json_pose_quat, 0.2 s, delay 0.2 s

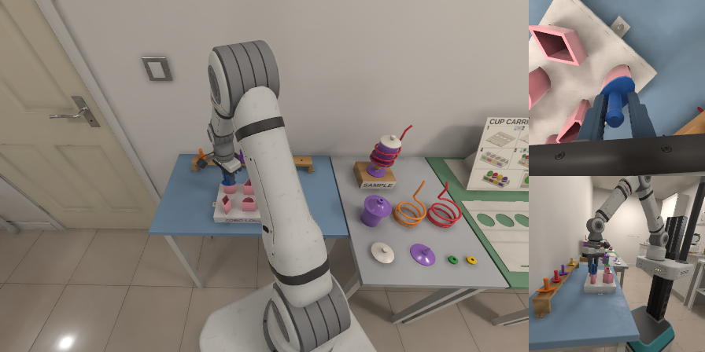R 586 -5 107, 2 -1 -100, 94 35 1, 24. Base. Head -25 48. Camera -4 117 768, 61 -28 -74, -42 -91 0
{"arm": {"position": [0.586, -0.005, 0.107], "rotation": [0.010, 0.571, 0.821, 0.002], "gripper": 0.024}, "base": [0.000, 0.000, 0.000], "head": [-0.431, 0.829]}

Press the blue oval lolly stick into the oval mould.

{"arm": {"position": [0.586, -0.005, 0.124], "gripper": 0.032}, "head": [-0.428, 0.829]}
